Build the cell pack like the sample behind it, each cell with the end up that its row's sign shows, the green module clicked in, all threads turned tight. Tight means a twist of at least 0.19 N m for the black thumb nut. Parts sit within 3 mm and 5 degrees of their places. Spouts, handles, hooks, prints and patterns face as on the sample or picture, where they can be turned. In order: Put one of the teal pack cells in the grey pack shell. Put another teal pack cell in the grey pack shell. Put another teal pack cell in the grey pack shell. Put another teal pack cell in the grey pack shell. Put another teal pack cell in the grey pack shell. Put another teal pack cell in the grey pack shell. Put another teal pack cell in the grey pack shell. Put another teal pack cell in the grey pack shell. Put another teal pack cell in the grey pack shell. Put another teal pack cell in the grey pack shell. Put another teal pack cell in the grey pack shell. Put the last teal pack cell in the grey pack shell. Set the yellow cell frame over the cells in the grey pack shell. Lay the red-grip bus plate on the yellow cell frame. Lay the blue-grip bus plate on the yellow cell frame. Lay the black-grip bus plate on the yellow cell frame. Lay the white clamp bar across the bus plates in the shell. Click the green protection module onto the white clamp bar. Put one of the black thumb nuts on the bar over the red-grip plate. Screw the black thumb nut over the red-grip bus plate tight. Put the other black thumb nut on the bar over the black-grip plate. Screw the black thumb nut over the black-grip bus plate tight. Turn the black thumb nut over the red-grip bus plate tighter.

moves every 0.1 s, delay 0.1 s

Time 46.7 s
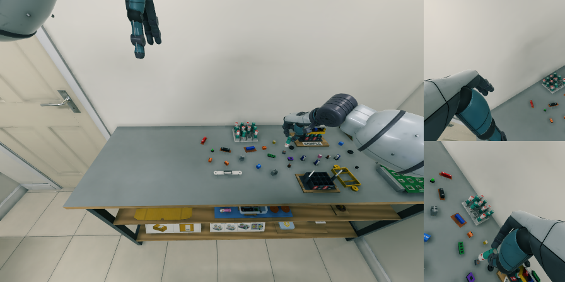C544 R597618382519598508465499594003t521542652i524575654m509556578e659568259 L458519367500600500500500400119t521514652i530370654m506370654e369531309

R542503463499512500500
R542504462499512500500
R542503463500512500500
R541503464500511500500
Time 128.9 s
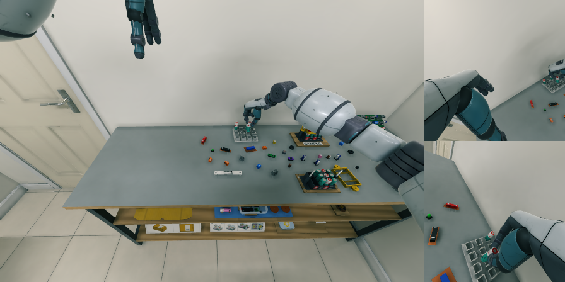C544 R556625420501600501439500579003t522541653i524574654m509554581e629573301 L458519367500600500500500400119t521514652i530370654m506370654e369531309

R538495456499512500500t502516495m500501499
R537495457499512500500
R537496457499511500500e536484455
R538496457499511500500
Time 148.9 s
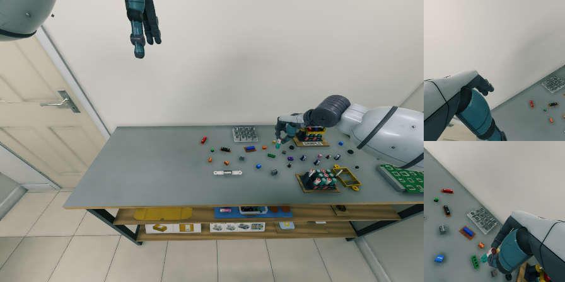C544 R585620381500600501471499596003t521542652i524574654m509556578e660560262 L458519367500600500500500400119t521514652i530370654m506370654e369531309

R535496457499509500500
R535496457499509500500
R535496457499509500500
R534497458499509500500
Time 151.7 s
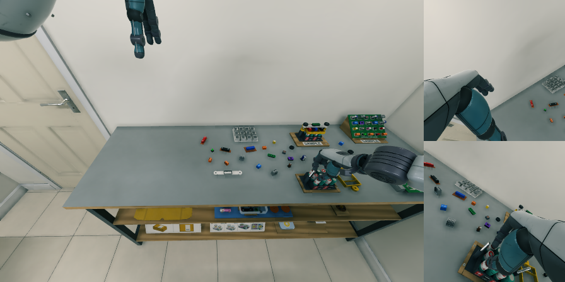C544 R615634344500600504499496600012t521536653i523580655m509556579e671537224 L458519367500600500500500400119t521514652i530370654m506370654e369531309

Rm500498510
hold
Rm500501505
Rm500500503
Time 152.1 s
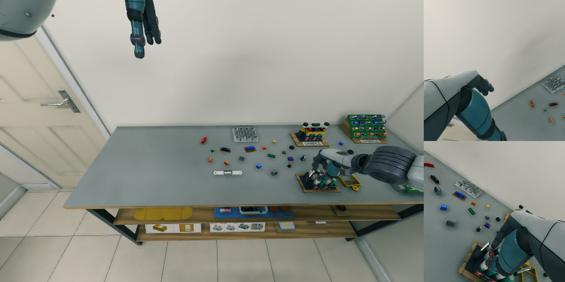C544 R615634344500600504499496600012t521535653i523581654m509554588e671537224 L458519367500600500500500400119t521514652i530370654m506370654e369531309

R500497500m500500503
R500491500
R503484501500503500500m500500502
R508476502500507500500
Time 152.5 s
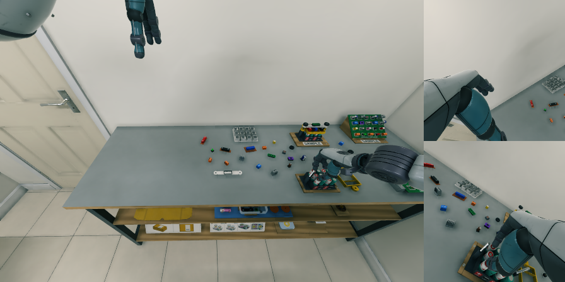C544 R615632344500600504498496600012t521535653i523581654m509554592e671536223 L458519367500600500500500400119t521514652i530370654m506370654e369531309

R513475503500512500500t500496500i499504500
R517479503500516500500t500493500i499508500
R519486503500518501500t501490500i499511500
R521490504499518500500t501489500i499511500
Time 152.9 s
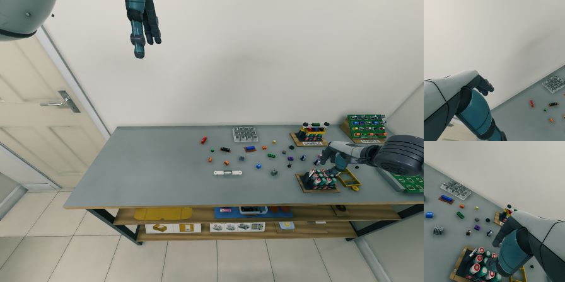C544 R620623345500600504514496599017t521532653i523584654m509554593e671533221 L458519367500600500500500400119t521514652i530370654m506370654e369531309

R521493503499518500500t500488500i499511500
R520495503499519500500t500488500i499511500
R520497503500519500500t500488500i500512500
R520498504500519499500t500488500i500512500
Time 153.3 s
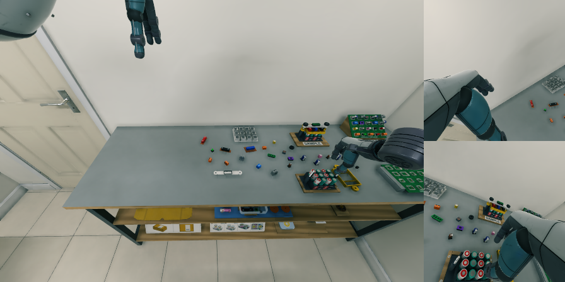C544 R629620346499600503540498592038t521518653i521598655m509554593e671533221 L458519367500600500500500400119t521514652i530370654m506370654e369531309

R520499504499518499500t500488500i500511500
R519499503499518500500
R520499503499519500500
R520499503499519500500
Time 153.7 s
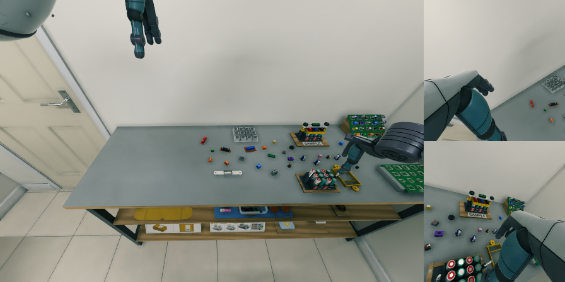C544 R637619347500600502563498578058t521504653i521612655m509554593e671536224 L458519367500600500500500400119t521514652i530370654m506370654e369531309

R520500504499519499500
R520500504500518499500
R520501504500518500500
R520502503499519500500
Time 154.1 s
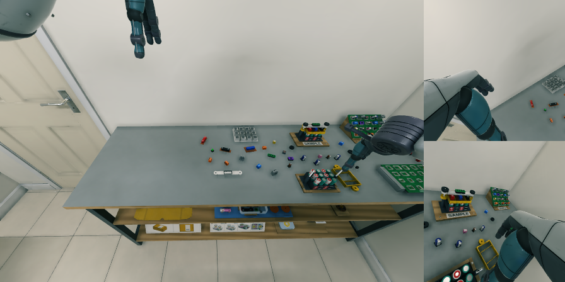C544 R646619348500600502582499558060t521503653i521613655m509554593e671539228 L458519367500600500500500400119t521514652i530370654m506370654e369531309

R520505503499519500500
R520507503499518499500e497509517
R520511503499518499500
R519514504500518500500
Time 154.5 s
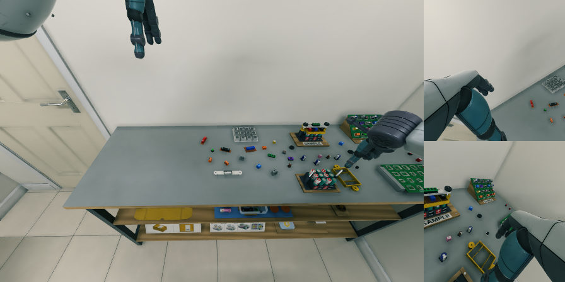C544 R654621349500600501594500534060t521503653i521613655m509554593e670543234 L458519367500600500500500400119t521514652i530370654m506370654e369531309

R516523502499516500500
R512529502499511500500
R507533502500507499500
R503535501500503499500
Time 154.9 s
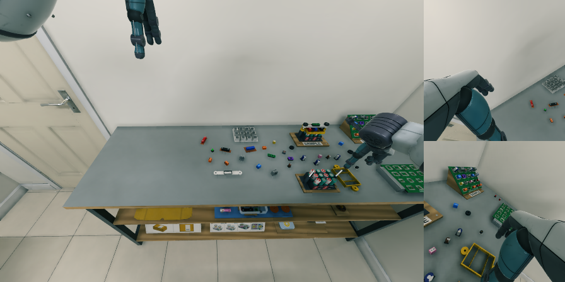C544 R661629350499600500599501512060t521503653i521613655m509554593e669548240 L458519367500600500500500400119t521514652i530370654m506370654e369531309

R501530500
R499522499
R500512499
R500505500
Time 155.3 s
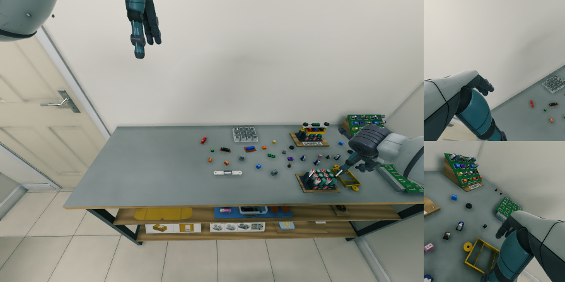C544 R662642350500600500600500510060t521503653i521613655m509554593e667553243 L458519367500600500500500400119t521514652i530370654m506370654e369531309

hold
hold
hold
R500504500
R500510500
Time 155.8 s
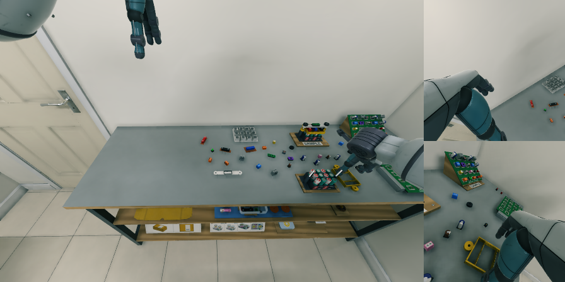C544 R662643351500600500600500510060t521503653i521613655m509554593e667553243 L458519367500600500500500400119t521514652i530370654m506370654e369531309

R499515500
R499517501500501500500t500502500i500498500
R500516501t500505500i500495500
R500513500t500508500i500492500
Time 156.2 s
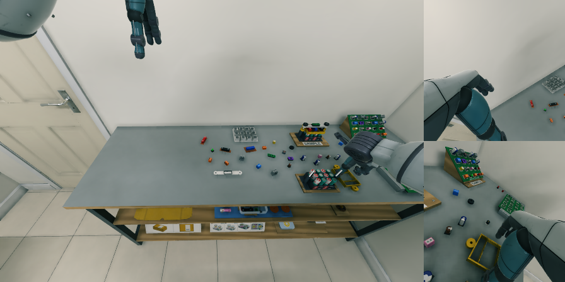C544 R661648351500600500600500509060t521503653i521612655m509554593e667556244 L458519367500600500500500400119t521514652i530370654m506370654e369531309

R500507499t500511500i500490500e500499502
Rt500501500i500498500
Rt500506500i501493500m500500498
Rt500512500i501488500m500499496
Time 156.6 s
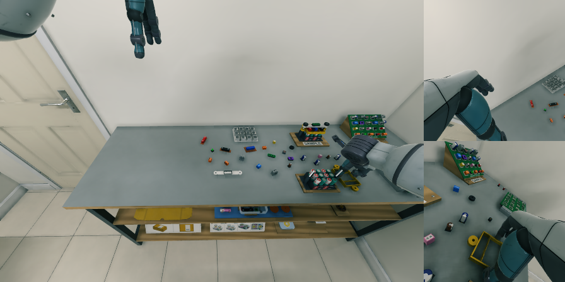C544 R661651350500600500600500509047t521511653i521604655m509554593e666556245 L458519367500600500500500400119t521514652i530370654m506370654e369531309

Rt501517499i502483499
Rm500500496
R500499500t501517498i501483498m500500496
R500494501m500500496
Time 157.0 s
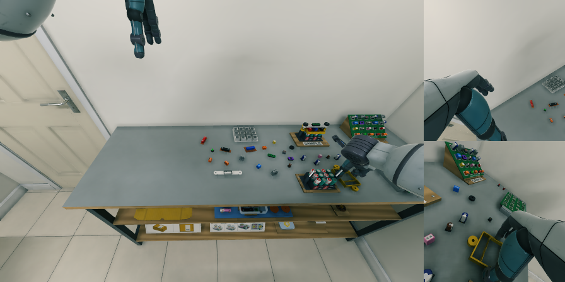C544 R661651350500600500600500509044t521513653i522602655m509553589e666556245 L458519367500600500500500400119t521514652i530370654m506370654e369531309

R500487501m500500496
R500479500i502483499m500500496
R500474500
R500472500t501518499m500500496
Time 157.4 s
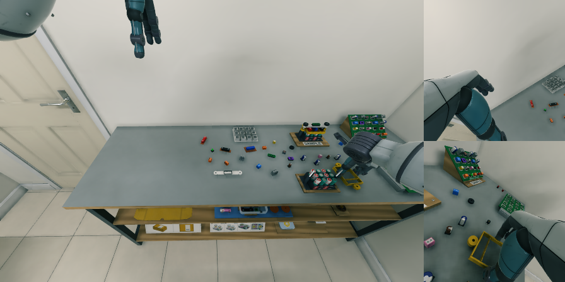C544 R661646351500600500600500509045t521512653i521601654m509554584e667554244 L458519367500600500500500400119t521514652i530370654m506370654e369531309

R500472500
R500472500
R499472500500498500500m500502498
R495473500500495500500
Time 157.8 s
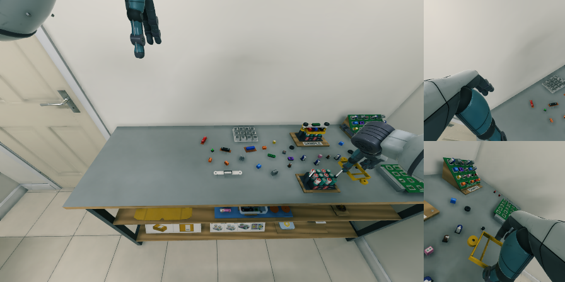C544 R662635351500600500600500509044t521513653i521602655m509554580e668551242 L458519367500600500500500400119t521514652i530370654m506370654e369531309

R492475499500491500500
R489478498500487500500
R486481497500483500500
R484486497500481500500
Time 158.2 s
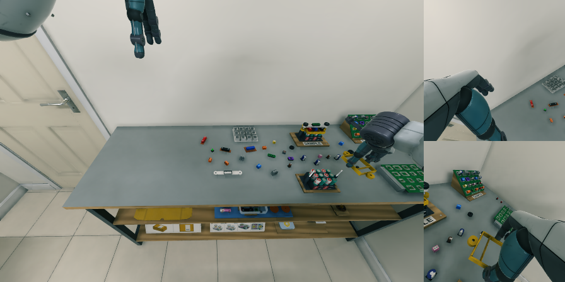C544 R658624350500600501598500521045t521513653i521602655m509556579e669546237 L458519367500600500500500400119t521514652i530370654m506370654e369531309

R483490497500481500500
R483493497500481501500
R482495497500481501500
R483497496500480501500
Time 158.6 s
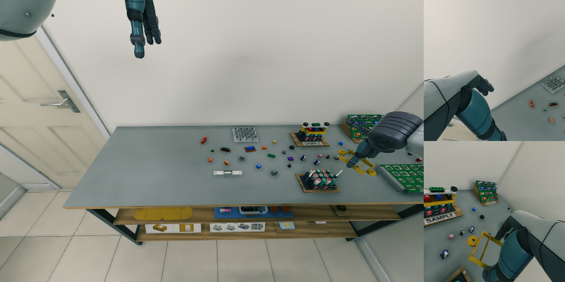C544 R651619349501600500588499547045t521513653i521602655m509556579e670541231 L458519367500600500500500400119t521514652i530370654m506370654e369531309

R483498496500480501500
R484498496500481500500
R483499497500481500500
R483499497500481501500
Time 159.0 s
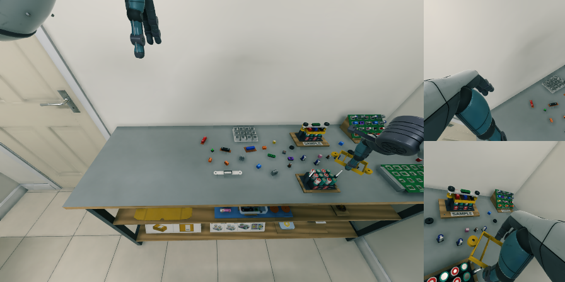C544 R644618348501600500572499570045t521513653i521602655m509556579e671537226 L458519367500600500500500400119t521514652i530370654m506370654e369531309

R483499497500481501500
R483500497500481501500
R483500497501480501500
R483500497501480501500
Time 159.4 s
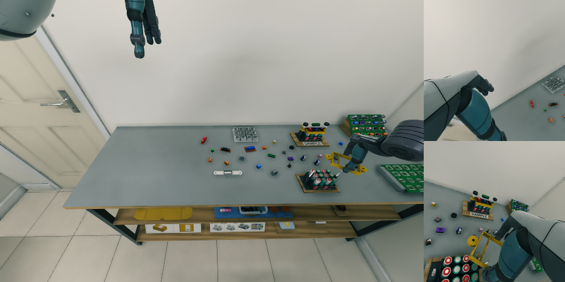C544 R637618347501600500550500587045t521513653i521602655m509556579e671534222 L458519367500600500500500400119t521514652i530370654m506370654e369531309

R484499497500481501500
R484500497500481501500
R484502497500481501500
R485505497500482500500
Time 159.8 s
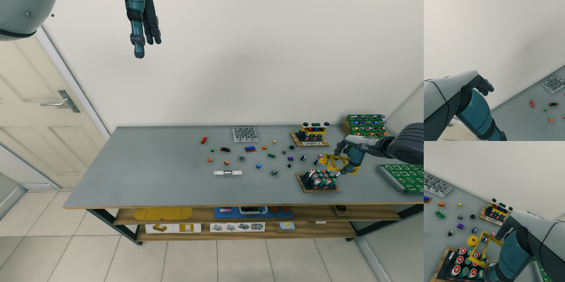C544 R630618345500600501523499597045t521513653i521602655m509556579e671531219 L458519367500600500500500400119t521514652i530370654m506370654e369531309

R487507498500485500500
R491509499500490501500
R495510499500494501500
R498507499
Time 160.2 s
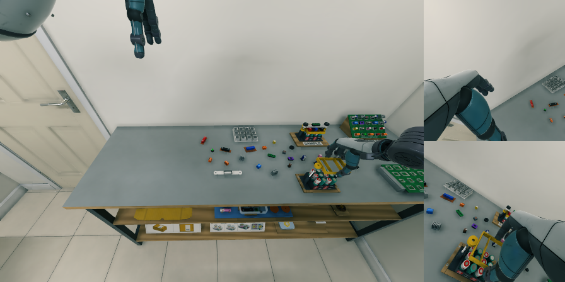C544 R625621345501600501502499600045t521513653i521602655m509556579e671531219 L458519367500600500500500400119t521514652i530370654m506370654e369531309

Rt500517499
hold
hold
R499503499
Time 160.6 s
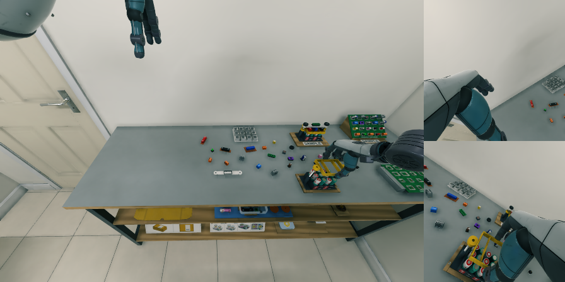C544 R624622344500600501500499600046t521513653i521602655m509556579e671531219 L458519367500600500500500400119t521514652i530370654m506370654e369531309

R498505498499500499500
R498506498
R499506500
R500506500
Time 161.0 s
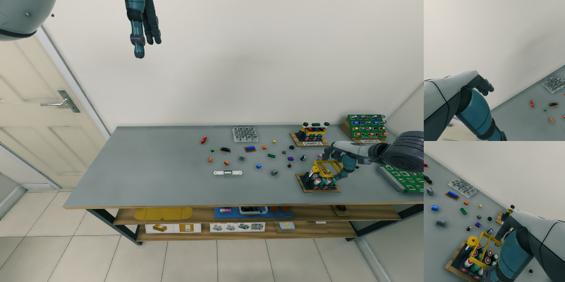C544 R623624344501600500500500600046t521513653i521602655m509556579e671532220 L458519367500600500500500400119t521514652i530370654m506370654e369531309

R500505500
hold
hold
hold
